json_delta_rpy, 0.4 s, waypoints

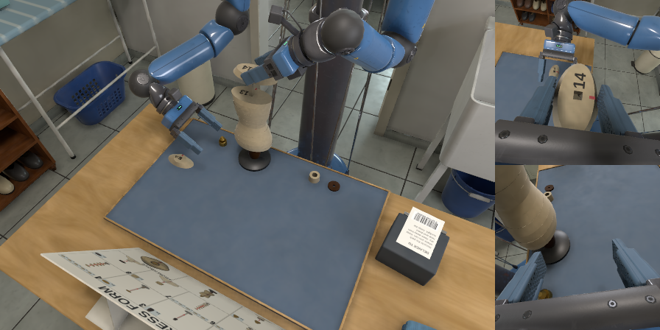R 423 -165 129, 0 83 -55, 100 0 -1, 89. L 360 -41 348, 2 -80 -60, -100 0 -4, 56. Base. Camera 930 278 821, -53 -33 -78, -48 88 -5

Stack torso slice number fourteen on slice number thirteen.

{"right": {"position": {"x": 0.0, "y": 0.3, "z": 0.1}, "rotation": {"roll": -0.1, "pitch": 0.0, "yaw": 0.0}}, "left": {"position": {"x": -12.1, "y": -17.3, "z": -10.3}, "rotation": {"roll": 1.3, "pitch": 2.1, "yaw": 0.0}, "grip": 0.51}, "base": {"forward": 0.0, "left": 0.2, "turn_left": 0.0}}
